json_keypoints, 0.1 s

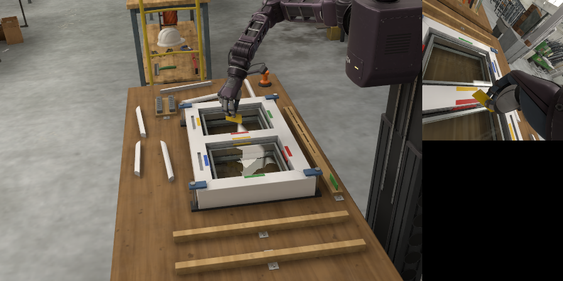R 450 -140 983, 0 0 -100, 64 77 0, 1, tips 12 32 104, 19 46 105, 4 45 105, -9 36 47, -19 36 42. Base. Camera 637 1152 1675, -7 -85 -52, -99 12 -5
{"arm": {"points": [449.9, -140.6, 1103.0, 443.0, -148.2, 983.0, 456.3, -132.1, 983.0], "thumb": [12.5, 32.1, 103.9], "index": [19.4, 45.7, 105.0], "middle": [4.3, 45.5, 104.9], "ring": [-8.9, 35.9, 46.9], "little": [-18.5, 35.6, 42.4]}, "base": [0.0, 0.0, 0.000]}

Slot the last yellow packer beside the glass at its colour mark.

{"arm": {"points": [477.4, -173.4, 1103.5, 469.0, -179.2, 983.5, 485.9, -168.5, 983.5], "thumb": [14.8, 48.0, 97.2], "index": [17.5, 35.6, 100.6], "middle": [4.2, 37.8, 101.1], "ring": [-9.1, 36.1, 46.8], "little": [-18.2, 35.6, 42.3]}, "base": [0.0, -0.2, 0.000]}
